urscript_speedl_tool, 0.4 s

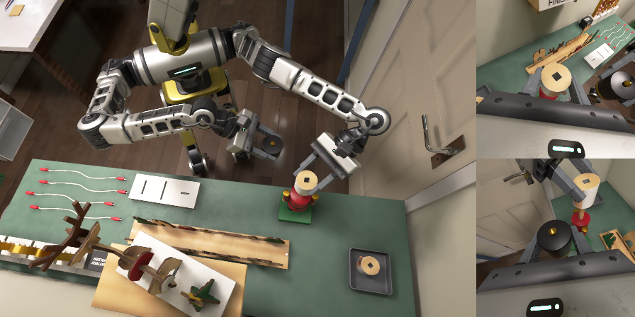R 31 648 323, 81 55 -22, -26 0 -97, 56. L 108 642 220, -67 60 -44, -54 1 84, 50. Base. Camera 941, -9 91 41, 100 10 0

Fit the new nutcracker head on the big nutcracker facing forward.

speedl(in_tool([0.000, 0.000, 0.000, 0.00, 0.00, 0.00]), a=5) # right
rq_move(158) # right
speedl(in_tool([-0.041, 0.000, 0.031, 0.00, 0.00, 0.00]), a=5) # left
rq_move(172) # left
set_base([0.000, 0.000, 0.000])
